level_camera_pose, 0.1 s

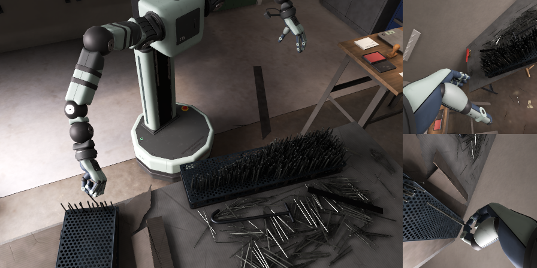R -319 898 496, -38 67 -64, 90 9 -43, 0, tips 16 32 90, 16 45 92, 6 36 57, -8 35 51. L 397 752 1134, 0 100 0, -73 0 68, 81, tips 13 10 103, 18 -89 104, 3 -89 105, -11 -90 102. Base. Camera 1161, 3 76 65, 100 -4 0
R420724374462567436590509457000t500500500i500500500m500500500r500500500 L599688534500600500427500568081t500500500i500500500m500500500r500500500 B500500500

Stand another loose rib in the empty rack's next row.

R421726374462567436590509457000t499502499i501498498m500500501
